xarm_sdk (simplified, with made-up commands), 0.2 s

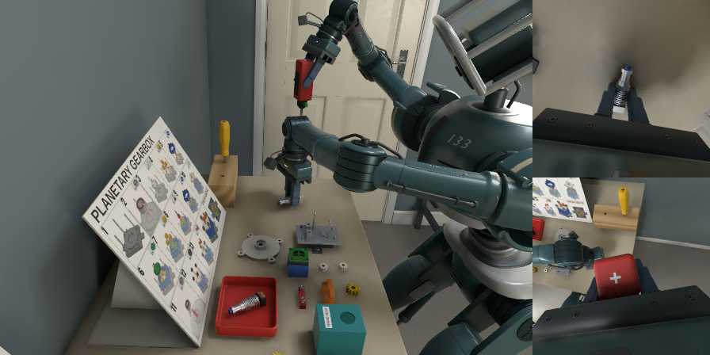R 371 -327 306, 48 13 -87, 27 -96 0, 42. L 405 -180 14, 1 0 -100, 35 -94 0, 21. Base. Camera 577 743 576, -9 -88 -47, -100 9 3
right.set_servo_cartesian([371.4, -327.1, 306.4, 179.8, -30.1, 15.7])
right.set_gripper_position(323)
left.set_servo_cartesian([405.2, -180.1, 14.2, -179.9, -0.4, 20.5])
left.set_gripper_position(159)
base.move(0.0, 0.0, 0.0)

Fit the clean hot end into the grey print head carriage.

right.set_servo_cartesian([371.0, -327.0, 307.5, 179.8, -30.1, 15.7])
right.set_gripper_position(247)
left.set_servo_cartesian([405.9, -179.4, 28.2, -179.9, -0.4, 20.5])
left.set_gripper_position(98)
